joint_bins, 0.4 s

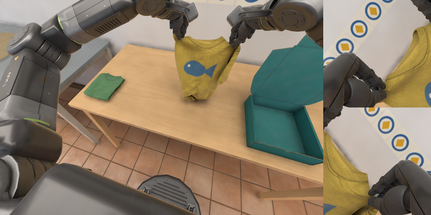R joints 98 33 -72 103 53 -76 46, 570 -68 354, 36 0 -93, 87 36 33, 0, tips 16 38 125, 22 51 126, 1 49 127, -13 47 121, -28 49 110. L joints 98 40 -71 105 56 -73 42, 570 116 354, 36 0 -93, -87 36 -34, 0, tips 16 -37 125, 22 -51 126, 6 -48 126, -13 -47 122, -28 -49 109. Torso joints 285. Base. Head 18 51. Camera 88 25 567, 56 20 -80, 32 -95 -1

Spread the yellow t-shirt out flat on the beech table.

141 125 136 123 130 121 123 1 128 128 128 128 128 128 128 128 128 128 128 128 128 128 128 141 123 136 122 130 121 124 1 128 128 128 128 128 128 128 128 128 128 128 128 128 128 128 127 128 128 128 128 128
